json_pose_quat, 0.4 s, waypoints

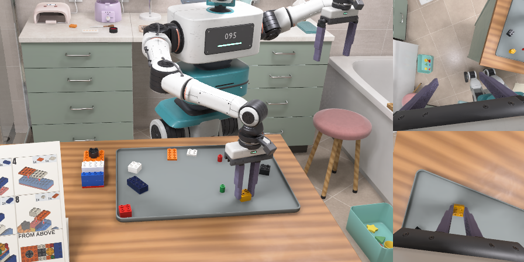R 611 -223 26, 0 0 -100, -14 -99 0, 30. L 364 288 296, 0 0 -100, 0 -100 0, 128. Base. Camera 1511 -936 838, -75 45 -48, 49 87 5
{"right": {"position": [0.611, -0.223, 0.026], "rotation": [0.001, -0.998, 0.069, 0.001], "gripper": 0.030}, "left": {"position": [0.364, 0.288, 0.296], "rotation": [0.000, 1.000, 0.000, 0.000], "gripper": 0.128}, "base": [0.000, 0.000, 0.000]}

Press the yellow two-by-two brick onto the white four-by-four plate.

{"right": {"position": [0.584, -0.252, 0.073], "rotation": [0.001, -0.997, 0.082, -0.002], "gripper": 0.001}, "left": {"position": [0.364, 0.288, 0.297]}}
